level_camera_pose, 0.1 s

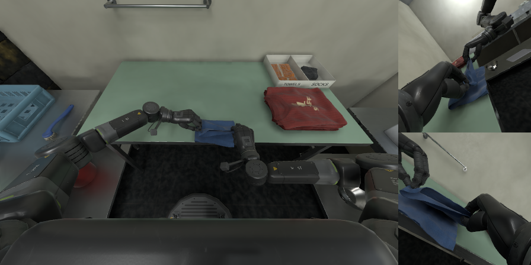R 160 517 342, -6 72 69, -5 -69 72, 0, tips 15 46 121, 20 58 126, 4 54 125, -13 51 122, -28 53 109. L -9 526 365, 59 80 -6, -81 59 -2, 0, tips 16 -47 122, 20 -59 126, 4 -53 125, -13 -51 121, -27 -53 110. Base. Head 0 54. Camera 575, 0 83 55, 100 0 0
R540629336494572569495431572000t500500500i500500500m500500500r500500500l500500500 L498631341559580494419559498000t500500500i500500500m500500500r500500500l500500500 B500500500 E500500

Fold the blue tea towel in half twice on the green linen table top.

R540631334492565576494424565000t504520490i500483493m500494497 L498633340558581494419558501000t502479489i500517493m501506497r500499500l500499500 E499500
